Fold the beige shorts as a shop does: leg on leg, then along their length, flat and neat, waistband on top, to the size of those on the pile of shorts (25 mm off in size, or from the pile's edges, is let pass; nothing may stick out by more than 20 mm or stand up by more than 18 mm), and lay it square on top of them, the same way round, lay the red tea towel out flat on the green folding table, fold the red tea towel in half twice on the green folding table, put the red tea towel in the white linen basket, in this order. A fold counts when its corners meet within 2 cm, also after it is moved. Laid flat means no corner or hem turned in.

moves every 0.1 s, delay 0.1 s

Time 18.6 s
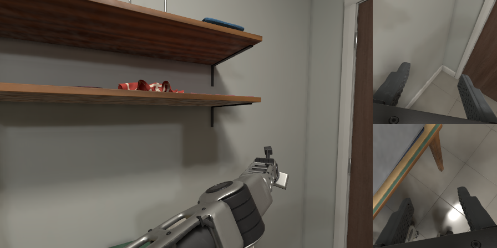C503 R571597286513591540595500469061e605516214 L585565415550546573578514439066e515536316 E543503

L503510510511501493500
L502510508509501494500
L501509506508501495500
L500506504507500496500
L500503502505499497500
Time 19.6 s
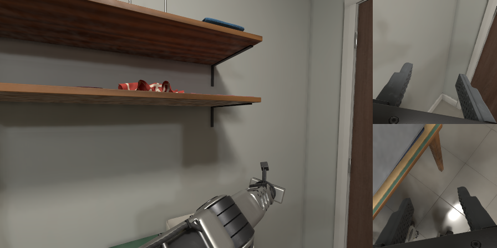C503 R571597286513591540595500469061e605516214 L586571420555524580579516441060e513545319 E543503

hold
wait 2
L499499501
L497498503501500501500
L495498504502499502500
L494497505503499503500
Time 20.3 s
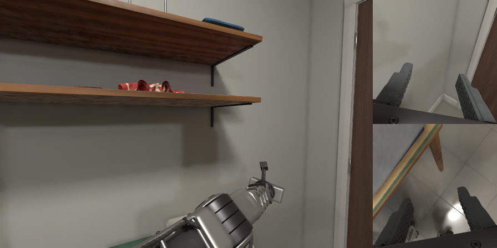C503 R571597286513591540595500469061e605516214 L585571420555523580579517441060e512544320 E543503

L494496506503499503500
L492496507504499504500
L490495509505499505500
L489493510505498505500
L488492510506498505500
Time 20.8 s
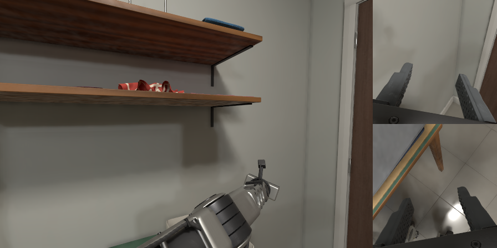C503 R571597286513591540595500469061e605516214 L581568424552521583579526444060e512544320 E543503

L488491510507498506500
L486490511507498508500
L486488512507499508500
Re501500500 L487485512508499508500e497503503
Re500499500 L487484511509498509500e498504501
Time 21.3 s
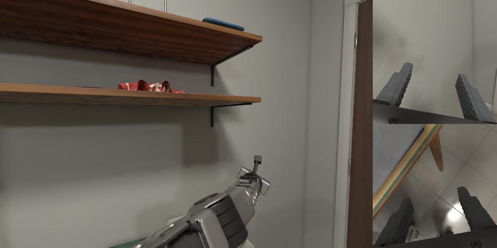C503 R571597286513591540595500469061e605516214 L574563430547517587576542451060e510544321 E543503

L488483509510499509500e498501501
Re501500500 L488481509510499509500e498500501
Re501501500 L488480509510499510500e499501501
Re501501500 L490479507511499511500e499502501
Re501501500 L492478506511499511500e499502501
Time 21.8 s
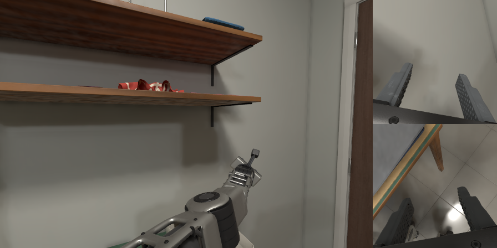C503 R571597286513591540595500469061e605516213 L567553435542509590568563462060e509544323 E543503

Re500501501 L493477505511500511500e499502501
Re501500500 L495477503512500512500e499501501
L498476501512501513500
L501477499512501513500e499503500
L503477497512501513500
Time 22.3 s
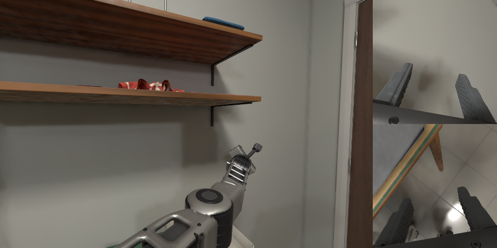C503 R571597286513591540595500469061e605516214 L564541438541498591551583479060e508544324 E543503

Re500501500 L506482495512501514500e500509500
Re502499501 L507476493513502514500e500508500
Re499502500 L511484491512503515500e500510500
Re499501499 L513484490511503515500e500507500
Re500501500 L515486488511503516500e501507499
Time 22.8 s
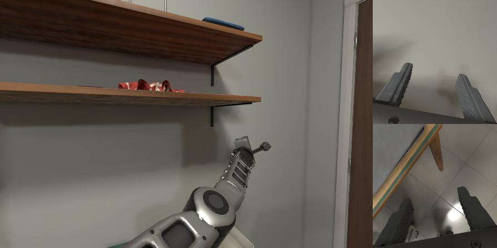C503 R571597286513591540595500469061e605516213 L568529435545487589527596500060e507544325 E543503

Re501501501 L517490486511503516500e501509499
Re500501500 L519494485510504516500e500510499
Re500501500 L520497484510504517500e500511500
L520500484510504517500
L521503483509505517500
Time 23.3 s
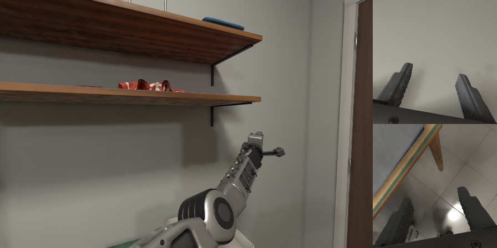C503 R571597286513591540595500469061e605516213 L578524428553482583499598522060e507544324 E543503

Re500496502 L521506482509505517500e500516500
L521510482509504517500
Re502495504 L522513481508504517500e500519500
L519517482509504517500
Re502496504 L520520481507505517500e497523502
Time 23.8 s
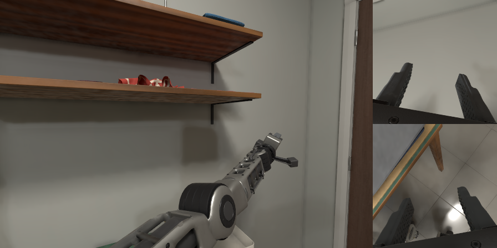C503 R571594286513591540595500469061e605514213 L590526420563484576473587541060e508541324 E543503

L515521483507504516500e495529504
Re502496504 L516524483506503517500e494523504
L514526484505502517500e493519505
L515533484506501519500e494516504
L515536483508501521500e495512504
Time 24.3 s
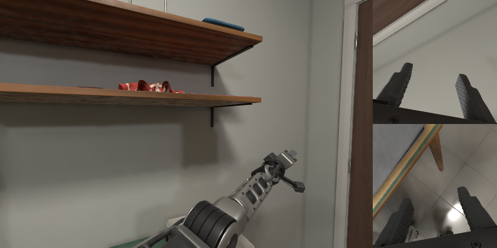C503 R571597286513591540595501469061e605516214 L598540412573491568458572555060e508550323 E543503

L513542485508502520500e495511502
L510533489507503514500
L506528492505503512500
L505527492505503512500
L503526493505503511500
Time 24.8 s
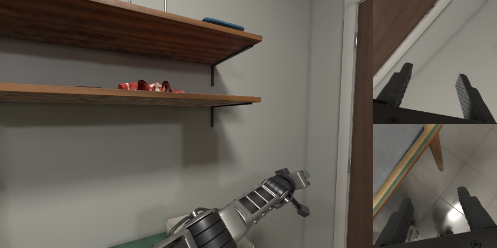C503 R571597286513591540595500469061e605516214 L604557405576506565441548565060e507554323 E543503

L502525494504503510500
L501523495503502509500
L500520496503502509500
L500519496503502508500
L499517497503502507500
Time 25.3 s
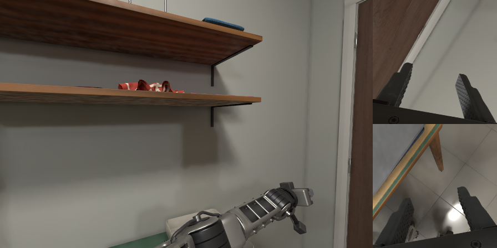C503 R571597286513591540595500469061e605516214 L605570402577515562437531571060e507557323 E543503

L499515497502501506500
L499512498501501505500
L499510499501501504500
L499507499
L499505499501500501500
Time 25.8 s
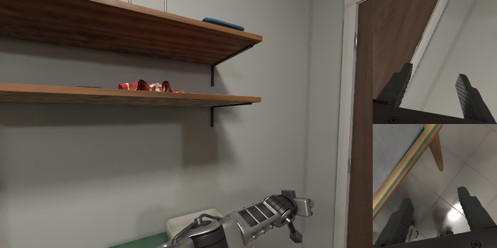C503 R571597286513591540595500469061e605516214 L605578401577521561436521574060e506559323 E543503

L499502500500500501500
hold
hold
hold
hold
L495505499498499504500
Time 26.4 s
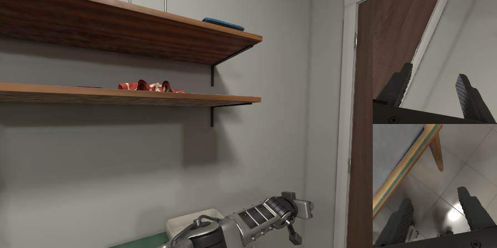C503 R571597286513591540595500469061e605516214 L604579401576522561436520574060e506559323 E543503

L488510497496498508503
L482514496494497510500
L480516494493496512500
L478518492492496514500
L476520492492496515500
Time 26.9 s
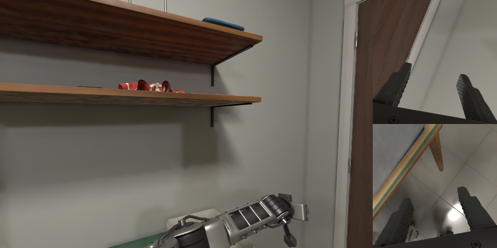C503 R571597286513591540595500469061e605516214 L598584399569538562430516569063e498563329 E543503

L475520493491496515500
L475520492491495515503
L476518493492495514500
L478516493492496513500
L481513495493497511500
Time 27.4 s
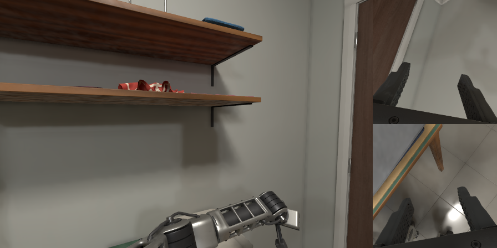C503 R571597286513591540595500469061e605516214 L584595395550564559421506561066e492563332 E543503

L485510495495498509500
L492506497497499506500
L498502499499499502500
hold
hold
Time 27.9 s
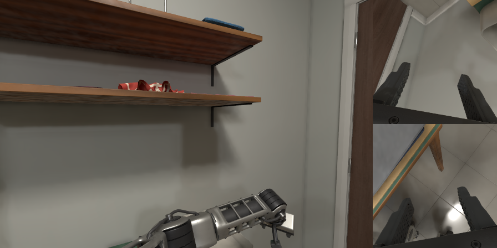C503 R571597286513591540595500469061e605516214 L578599393538574555418500558066e491562332 E543503

hold
Le498492503
Le497485505
Le498482505
Le500482504
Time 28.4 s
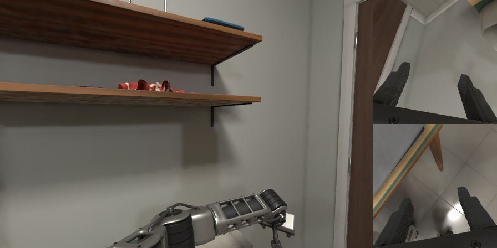C503 R571597286513591540595500469061e605516214 L578599393538574555418499558066e491559333 E543503

L500500500e500482503
Le501483502
Le502483501
Le502484500
Re500500500 Le503484499
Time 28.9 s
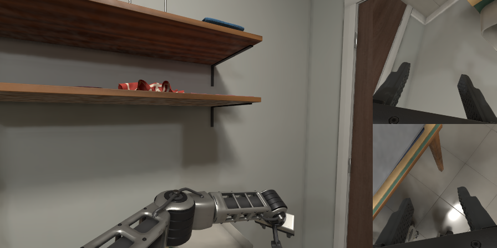C503 R571597286513591540595500469061e605516214 L578599393538574555418500557066e491549335 E543503

Le503484499
Re499499501 Le505484498
L500501500e505484496
Le506484495
Le506486495
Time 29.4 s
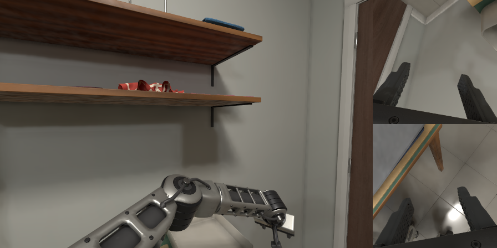C503 R571597286513591540595500469061e605515214 L578600393539574555418500558066e493541334 E543503

Le507486494
hold
Le503493496
hold
hold
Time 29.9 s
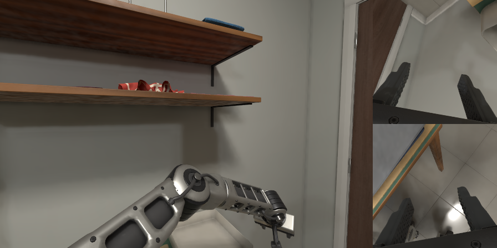C503 R571597286513591540595500469061e605515214 L578600393539574555418500558066e496535331 E543503

hold
hold
B500500503
B500500509
B501500518
B501500527
